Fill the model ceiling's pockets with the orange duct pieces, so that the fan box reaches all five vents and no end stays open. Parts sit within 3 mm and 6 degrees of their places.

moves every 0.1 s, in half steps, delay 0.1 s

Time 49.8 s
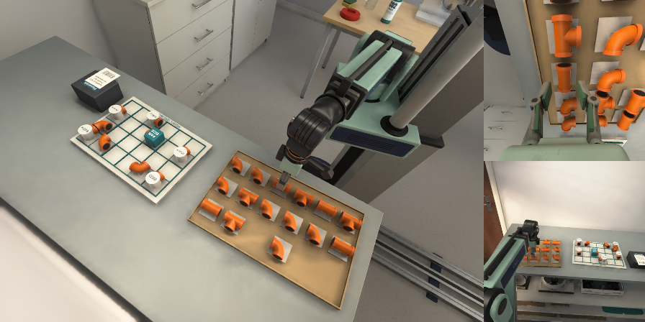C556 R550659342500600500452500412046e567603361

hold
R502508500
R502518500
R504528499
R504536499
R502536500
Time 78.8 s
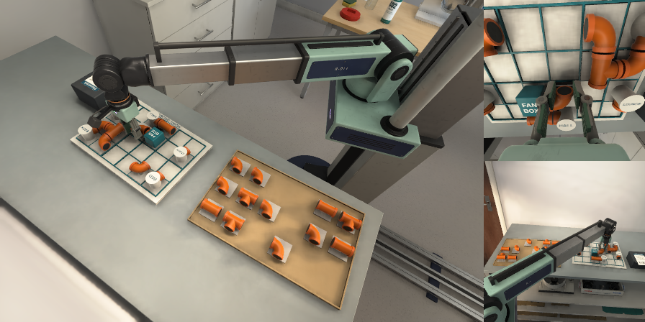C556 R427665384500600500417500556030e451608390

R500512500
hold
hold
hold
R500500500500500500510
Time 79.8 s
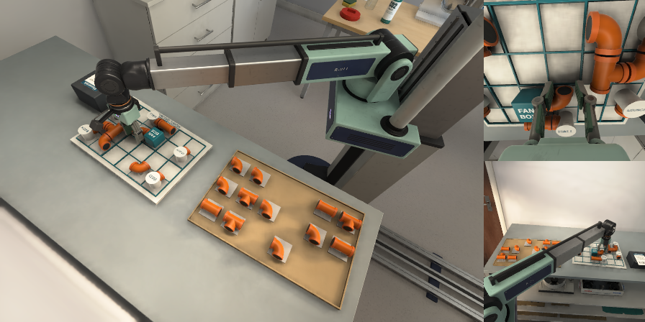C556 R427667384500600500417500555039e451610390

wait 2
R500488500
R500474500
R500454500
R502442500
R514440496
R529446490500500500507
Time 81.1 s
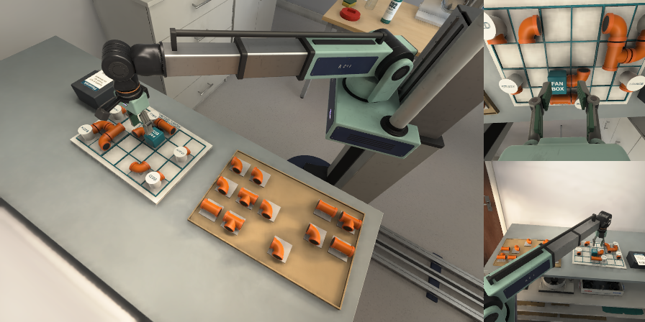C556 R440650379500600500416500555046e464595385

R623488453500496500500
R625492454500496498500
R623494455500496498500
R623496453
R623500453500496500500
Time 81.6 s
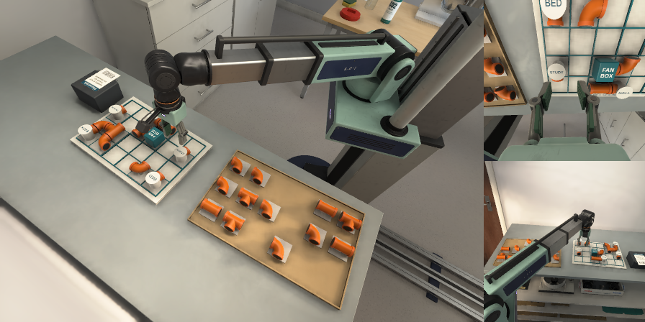C556 R468647368500600500415500552046e491593377

R625502452
R625504452500496500500
R623508453
R623510453500496498500
R623514453
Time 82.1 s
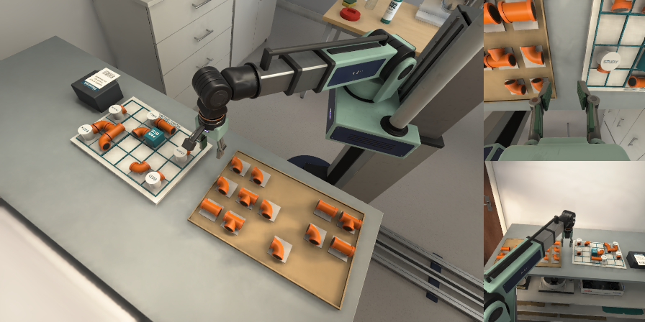C556 R496648357499600501413499550046e518593369

R621518453498496498500
R613526456
R602530462
R577536471500498498500
R552538481
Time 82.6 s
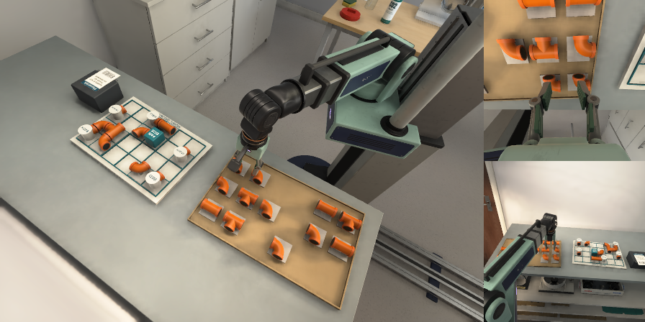C556 R523652347499600500412500548046e543598363

R525532490
R512524496
R502512500
hold
hold
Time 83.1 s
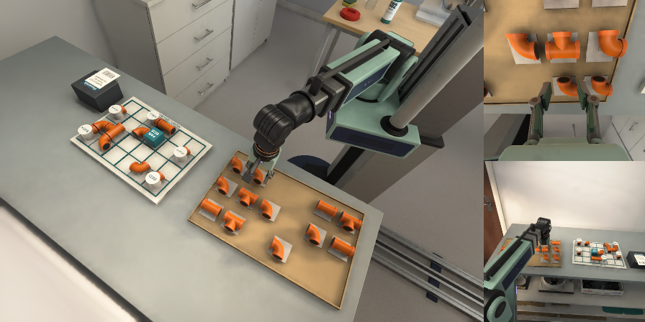C556 R530659344500600500412500547046e548603361

R500500500
hold
R500502500
R502510500
R502518500
R502528500
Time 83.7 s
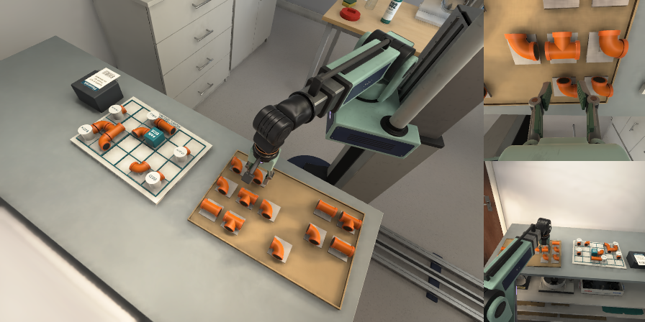C556 R530660344500600500412500547046e548603361

R500534500500502500500
R500536500
R500532500
R500524500
R500516500
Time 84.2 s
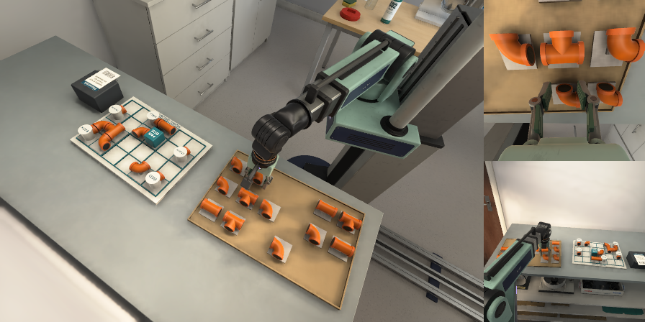C556 R530668344500600500412500548046e548610361

hold
R500506500
hold
R500502500500500500472
hold
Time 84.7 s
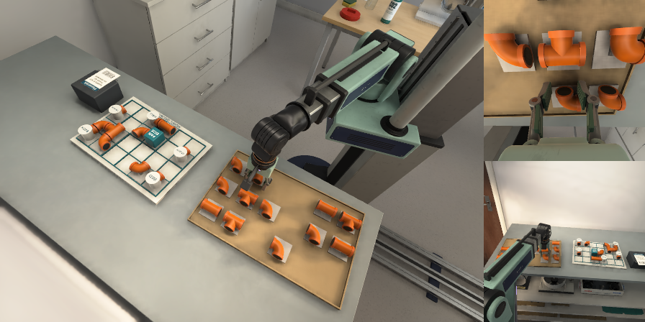C556 R530669344500600500412500548046e548611361

hold
hold
hold
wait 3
R500488500
R500474500
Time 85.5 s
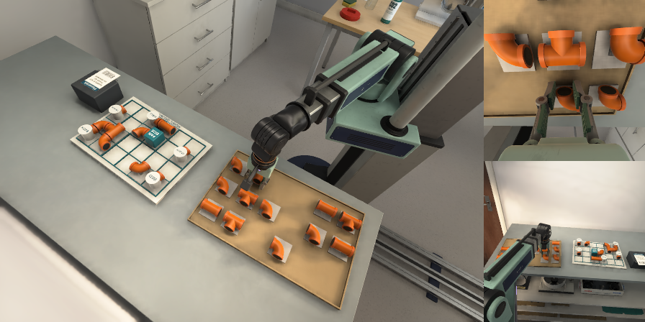C556 R530669344500600500412500548030e548611361

R500452500
R498438502
R487432510500494500500
R473434520500488500500
R446442536500478500500
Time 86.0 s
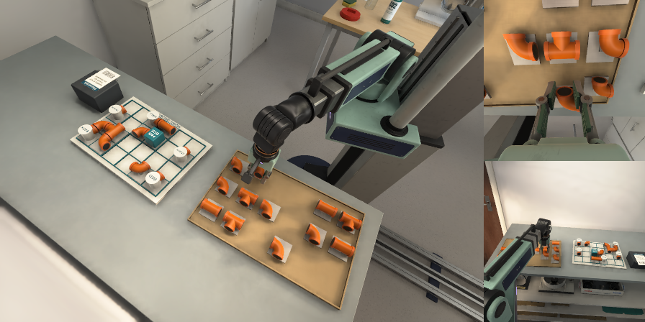C556 R529657345500600500411500546030e547600362

R424448549500470500500
R405456560500464500500
R398464565502462502500
R396472567502460502500
R397478569502460502500
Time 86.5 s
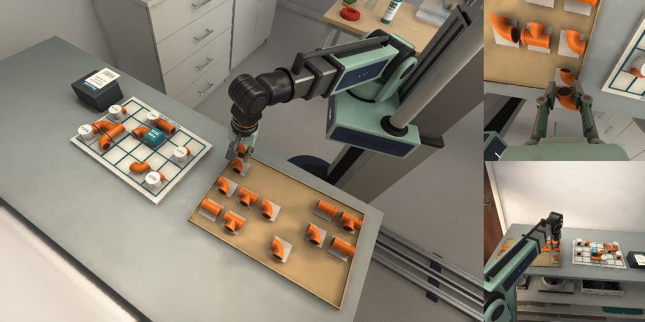C556 R512647356500600499403501526030e533593370

R395484569500458500500
R393486570500458500500
R393488570500458502500
R393490570500458502500
R395494569502458502500
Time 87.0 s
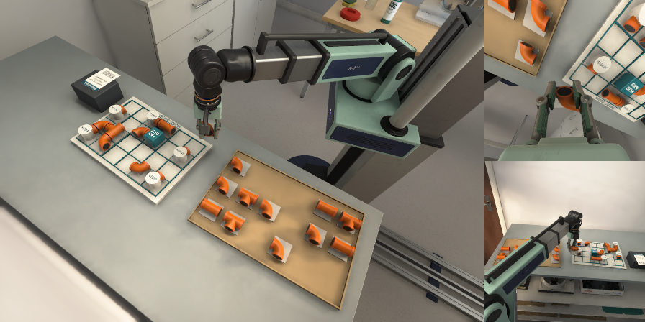C556 R488643371501600500400501493030e511589382

R393496570502458502500
R393500570500460502500
R393500572500460500500
R393504570500458500500
R395504569500458500500
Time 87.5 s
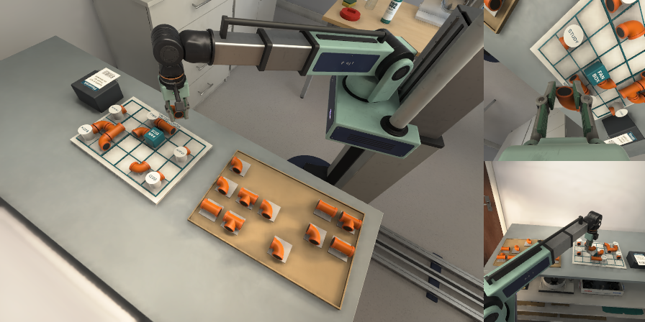C556 R461642389500600500409500459030e483588397

R395508569500458502500
R395510571500458502500
R395514569502458502500
R394518567502460502500
R402526562500464500500
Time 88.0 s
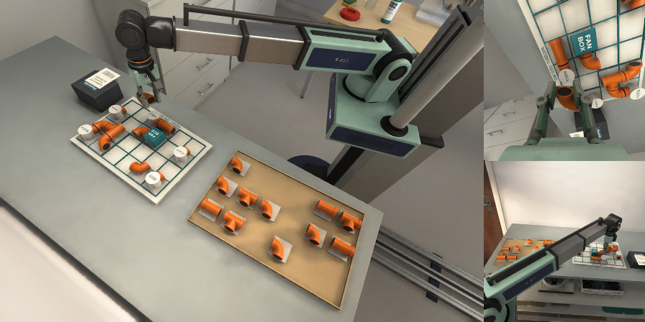C556 R440644403500600500425500434030e464590407

R415532554500468500500
R437536541500474500500
R459534528500482502500
R480530515
R493522505
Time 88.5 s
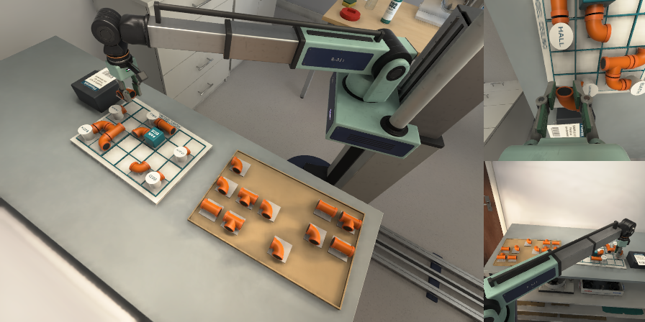C556 R422652415500600500444500417030e446597417

R500512500
hold
hold
hold
R500510500
R500520500
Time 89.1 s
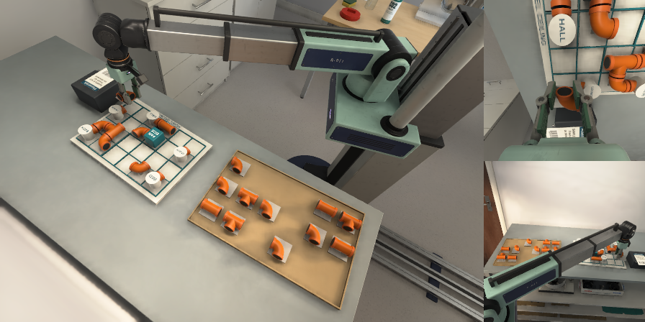C556 R421654415500600500444500417030e446599417

R500534500
R500542500
R502544500
R502540500
R500530500
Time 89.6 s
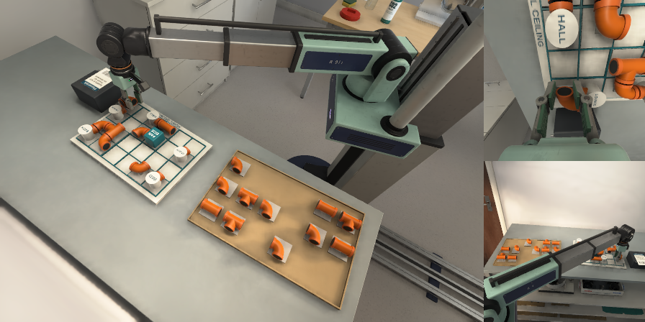C556 R421662415500600500444500417030e446606417

R500524500
R500518500
R500512500
hold
hold
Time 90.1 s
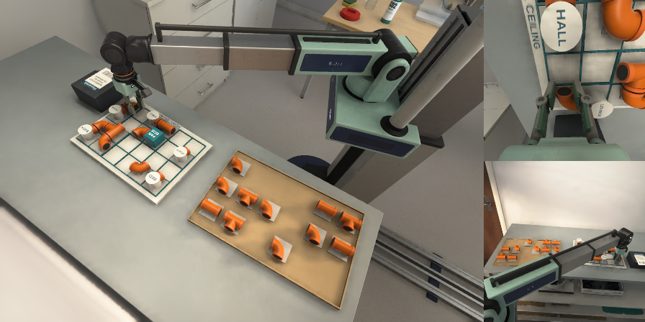C556 R421667415500600500444500417030e446610417

hold
R500500500500500500510
R500500500500500500509
hold
hold
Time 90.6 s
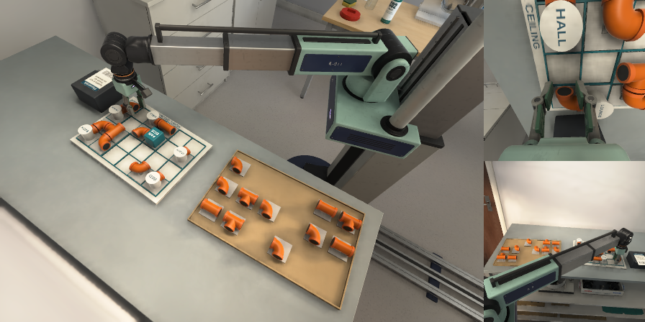C556 R421667415500600500444500417039e446610417

hold
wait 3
R500488500
R500474500
R500456500
R502444500
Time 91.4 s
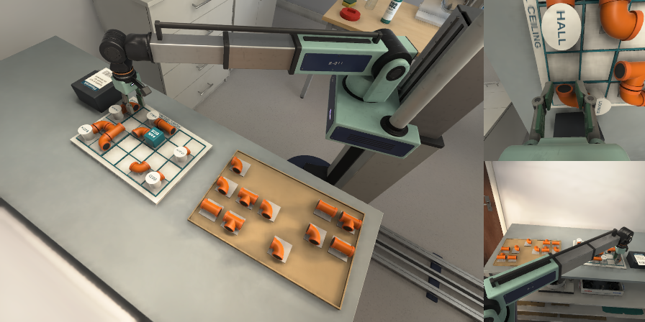C556 R421663415500600500444500417039e446606417

R507444495
R519448489500500500507
R543460476
R563466463500498500500
R586472450
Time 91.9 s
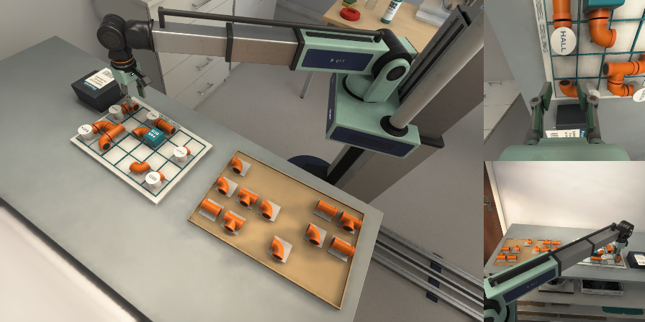C556 R426653412500600500444500417046e450598416

R599478444500496500500
R607484439
R609486438500496500500
R610490436
R610494438500496498500
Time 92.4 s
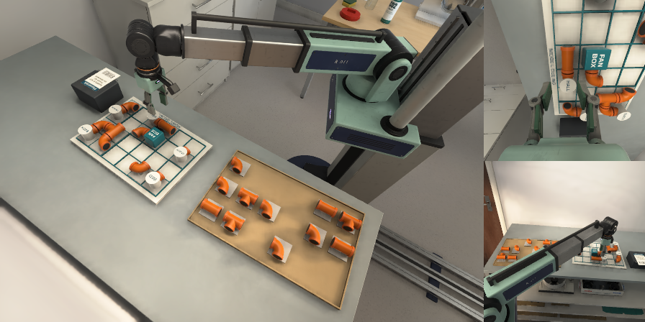C556 R449648399499600500446500416046e471594405

R610498438
R608500436500496498500
R608502436
R608504436500496500500
R610508438
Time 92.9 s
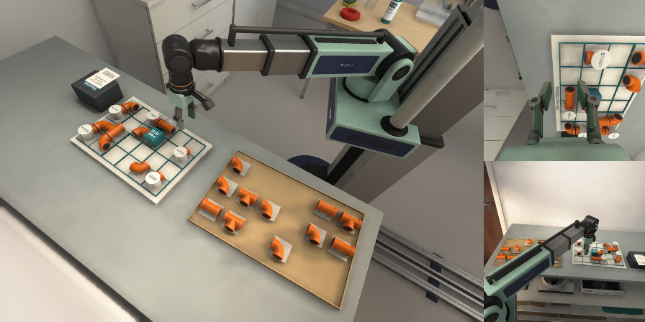C556 R476648383500600500448500414046e500594391

R610510438500496500500
R609514438
R607518439498496498500
R597524444
R586530450
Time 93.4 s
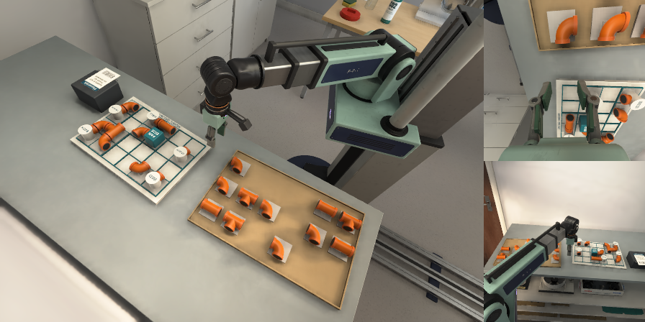C556 R499651371499600500451500413046e519596382

R563534463500498498500
R543536476
R521530489
R509522495
R502510498
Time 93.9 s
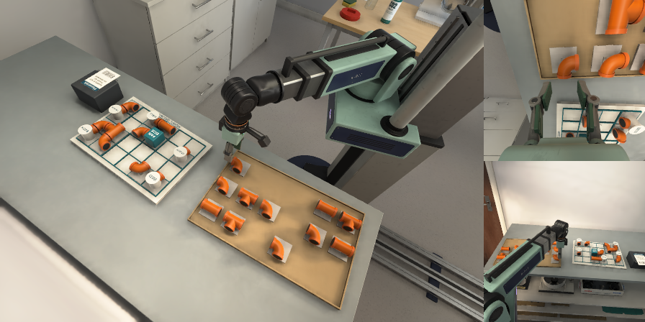C556 R510658364500600500452500412046e532603377

hold
hold
R500510500
R502518500
R502530500
R502534500
